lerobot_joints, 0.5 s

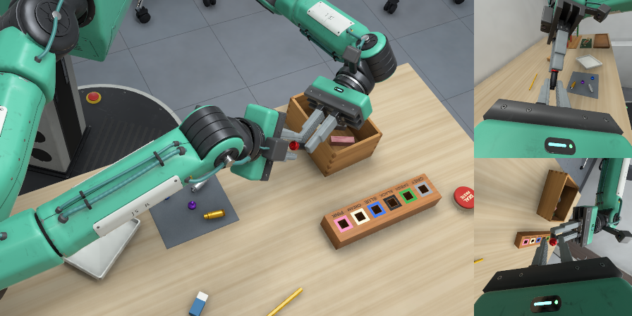R joints 50 83 -40 130 91 -49 62, 522 -295 193, 58 53 -62, 5 74 67, 23. L joints 62 -5 -52 69 -71 70 -79, 548 -265 172, -43 -86 -28, -80 50 -32, 13. Torso joints 482. Camera 472 -858 976, -4 55 -84, 97 20 9
{"right_j1.pos": 49.6, "right_j2.pos": 82.9, "right_j3.pos": -39.5, "right_j4.pos": 129.6, "right_j5.pos": 90.7, "right_j6.pos": -49.2, "right_j7.pos": 62.0, "right_grip.pos": 21, "left_j1.pos": 62.1, "left_j2.pos": -5.5, "left_j3.pos": -52.2, "left_j4.pos": 68.9, "left_j5.pos": -70.9, "left_j6.pos": 70.4, "left_j7.pos": -78.6, "left_grip.pos": 12, "t1.pos": 482.0}

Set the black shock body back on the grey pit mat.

{"right_j1.pos": 50.9, "right_j2.pos": 82.8, "right_j3.pos": -41.0, "right_j4.pos": 129.3, "right_j5.pos": 91.2, "right_j6.pos": -49.4, "right_j7.pos": 125.5, "right_grip.pos": 21, "left_j1.pos": 62.0, "left_j2.pos": -5.5, "left_j3.pos": -52.2, "left_j4.pos": 68.9, "left_j5.pos": -71.0, "left_j6.pos": 70.4, "left_j7.pos": -78.8, "left_grip.pos": 0, "t1.pos": 483.9}
